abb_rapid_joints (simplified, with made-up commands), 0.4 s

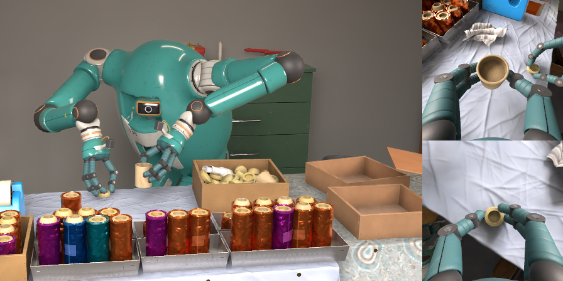R joints 93 17 -49 83 57 -80 77, 526 170 20, 15 44 -88, 99 -9 12, 28, tips 0 -23 145, 12 17 145, -12 27 147. L joints -36 109 48 128 -136 26 -30, 521 311 94, 72 -26 -65, -35 -94 0, 39, tips 0 28 145, 12 -27 146, -12 -28 146. Torso joints 339. Camera 1896 1409 644, -81 -52 -25, -55 84 2
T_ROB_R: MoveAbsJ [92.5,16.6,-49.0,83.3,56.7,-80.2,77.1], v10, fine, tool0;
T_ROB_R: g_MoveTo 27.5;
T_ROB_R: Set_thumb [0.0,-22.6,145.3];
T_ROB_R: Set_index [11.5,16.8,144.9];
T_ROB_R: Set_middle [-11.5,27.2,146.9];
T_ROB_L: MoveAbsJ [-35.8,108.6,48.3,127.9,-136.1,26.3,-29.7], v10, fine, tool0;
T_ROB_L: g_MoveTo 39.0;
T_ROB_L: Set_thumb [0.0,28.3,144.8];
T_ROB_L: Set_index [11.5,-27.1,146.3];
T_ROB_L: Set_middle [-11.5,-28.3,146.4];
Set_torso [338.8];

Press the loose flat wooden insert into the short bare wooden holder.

T_ROB_R: g_MoveTo 15.1;
T_ROB_R: Set_thumb [0.0,-21.6,144.8];
T_ROB_R: Set_index [11.5,20.6,145.6];
T_ROB_R: Set_middle [-11.5,20.7,145.9];
T_ROB_L: MoveAbsJ [-37.4,108.7,50.4,124.9,-103.2,17.0,-71.3], v100, fine, tool0;
T_ROB_L: g_MoveTo 24.3;
T_ROB_L: Set_thumb [0.0,-3.4,131.5];
T_ROB_L: Set_index [11.5,-3.9,137.9];
T_ROB_L: Set_middle [-11.5,-3.2,137.9];
